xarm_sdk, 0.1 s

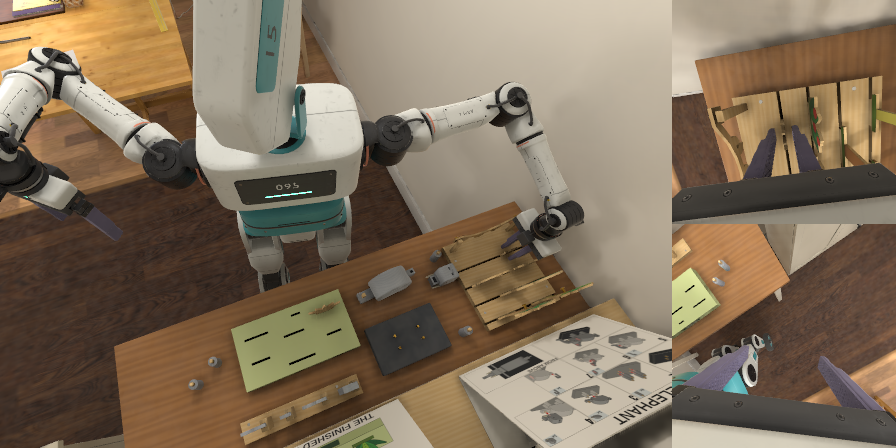R 130 -440 320, 0 0 -100, -48 -88 0, 128. L 236 641 30, -5 -1 -100, 98 22 -5, 30. Base. Camera 543 21 1008, -44 9 -90, 16 99 3
right.set_servo_cartesian([130.0, -439.5, 320.1, -180.0, 0.0, -28.7])
right.set_gripper_position(850)
left.set_servo_cartesian([236.4, 641.0, 30.4, -177.0, 0.2, 102.5])
left.set_gripper_position(196)
base.move(0.0, 0.0, 0.0)

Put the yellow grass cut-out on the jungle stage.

right.set_servo_cartesian([129.9, -439.6, 320.1, -180.0, 0.0, -28.7])
left.set_servo_cartesian([236.3, 641.2, 30.1, -177.1, 0.1, 102.5])
left.set_gripper_position(0)
